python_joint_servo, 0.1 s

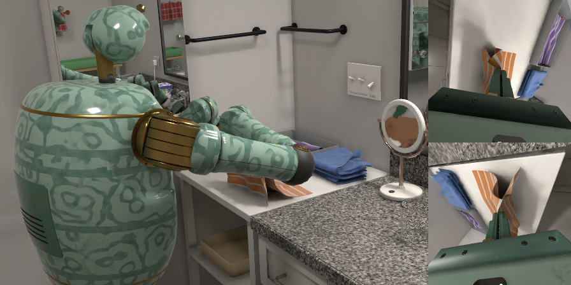R joints 74 17 -75 102 68 -97 24, 545 14 987, 57 23 -79, -82 16 -54, 2. L joints 52 22 -42 106 66 -127 -9, 571 159 980, 56 8 -82, 82 -16 54, 2. Torso joints 334. Base. Camera -528 -1093 1508, 61 74 -28, 76 -65 -7
right.servo_j([1.295, 0.303, -1.305, 1.785, 1.188, -1.701, 0.418])
right.gripper.move(0.002)
left.servo_j([0.910, 0.386, -0.740, 1.854, 1.150, -2.217, -0.160])
left.gripper.move(0.002)
torso.move(0.334)
base.move(0.000, 0.000, 0.000)

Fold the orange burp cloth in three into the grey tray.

right.servo_j([1.294, 0.304, -1.305, 1.786, 1.186, -1.700, 0.418])
right.gripper.move(0.000)
left.servo_j([0.851, 0.321, -0.651, 1.854, 1.097, -2.263, -0.218])
left.gripper.move(0.000)
